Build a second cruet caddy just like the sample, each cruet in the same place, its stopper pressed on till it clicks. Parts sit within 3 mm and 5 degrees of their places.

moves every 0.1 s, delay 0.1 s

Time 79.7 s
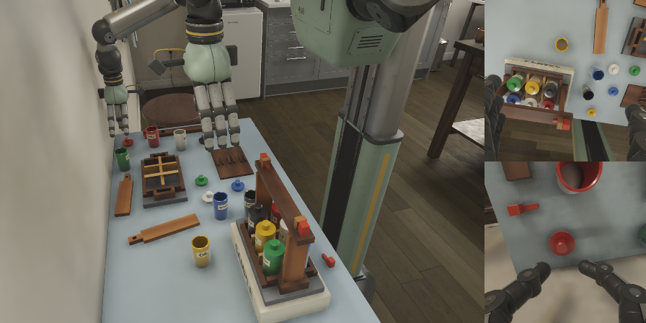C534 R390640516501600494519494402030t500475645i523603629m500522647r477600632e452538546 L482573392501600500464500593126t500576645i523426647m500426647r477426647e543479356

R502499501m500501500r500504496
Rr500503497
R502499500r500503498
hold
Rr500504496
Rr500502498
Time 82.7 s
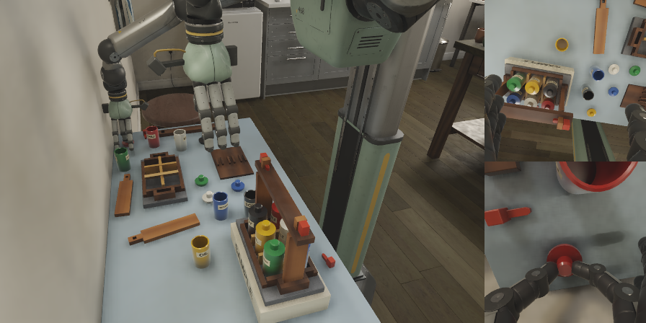C534 R390653517501600494519494402011t500484644i523580644m500513645r477582644e454546541 L482573392501600500464500593126t500576645i523426647m500426647r477426647e543479356

R513465510500492500500i500498501
R523455518500486500500
R535453523500479500500
R542455512500475499500
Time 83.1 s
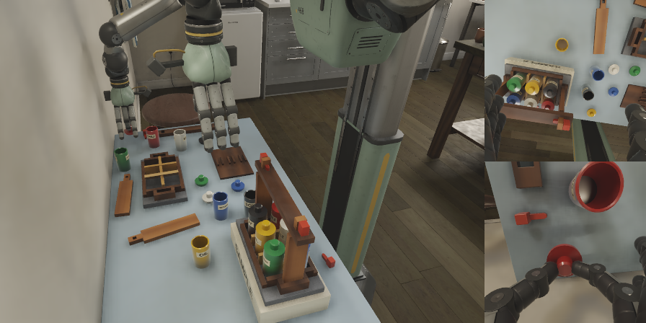C534 R397638522501600494534494406011t500484644i523578645m500513645r477582644e455533563 L481573392501600500464500593126t500576645i523426647m500426647r477426647e543479356

R542458489500475499500
R534472476500479499500
R523493478501487499500
R512507485500493499500
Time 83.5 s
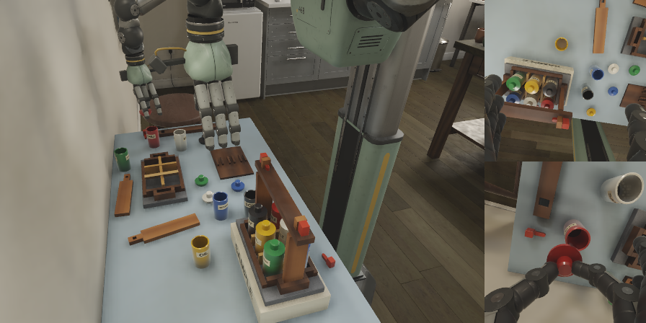C534 R412624518502600495563495422011t500484644i523578645m500513645r477582644e457526571 L482573392500600500464500593126t500576645i523426647m500426647r477426647e543479356

R506512494
R502510500500500499500
hold
hold
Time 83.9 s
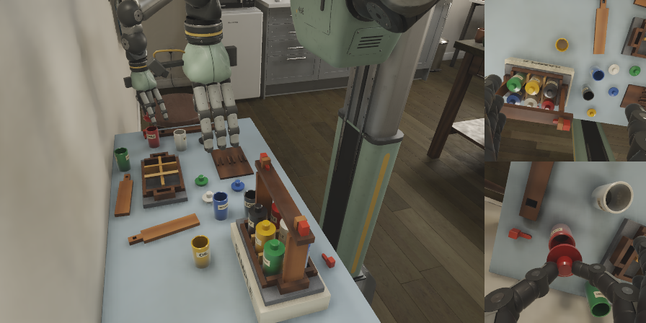C534 R414629515504600496565494425011t500484644i523578645m500513645r477582644e456528569 L481573392501600500464500593126t500576645i523426647m500426647r477426647e543479356

hold
hold
hold
hold
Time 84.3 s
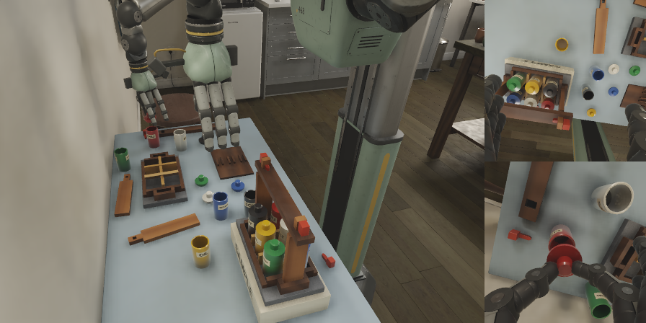C534 R414629515504600496565494425011t500484644i523578645m500513645r477582644e456528569 L482573392501600500464500593126t500576645i523426647m500426647r477426647e543479356

R500500500
R499500500
hold
hold
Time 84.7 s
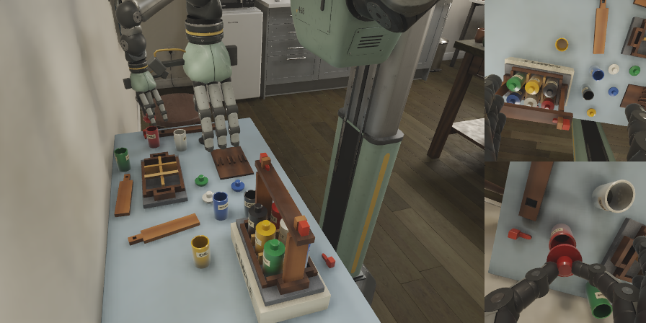C534 R414629515504600496565494425011t500484644i523578645m500513645r477582644e456528568 L482573392501600500464500593126t500576645i523426647m500426647r477426647e543479356

hold
R502500500
R502502500
R502504501501500501500
R502505501
R502505500501500500500
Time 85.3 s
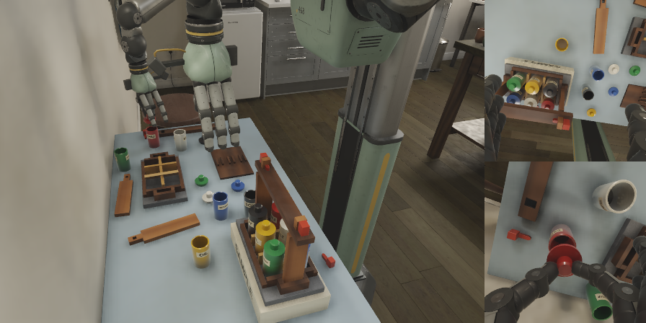C534 R414630515503600497565495425011t500484644i523578645m500513645r477582644e456529568 L482573392501600500464500593126t500576645i523426647m500426647r477426647e543479356

R501505500
R501505500
R501505501
R502504501
